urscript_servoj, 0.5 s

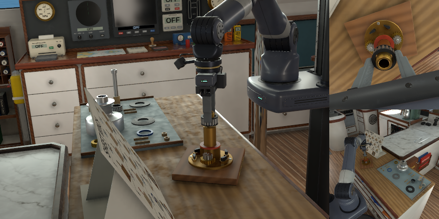R joints -47 61 41 0 78 74, 485 462 1014, 0 0 -100, -45 -89 1, 44. Torso joints 581. Base. Camera 784 1475 1368, -17 -94 -30, -98 19 -6
servoj([-0.8266, 1.0662, 0.7151, 0.0004, 1.3642, 1.2986])
rq_move(153)
set_torso([0.581])
set_base([0.000, 0.000, 0.0000])

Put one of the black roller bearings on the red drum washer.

servoj([-0.8267, 1.1051, 0.7423, 0.0005, 1.2962, 1.2986])
rq_move(166)
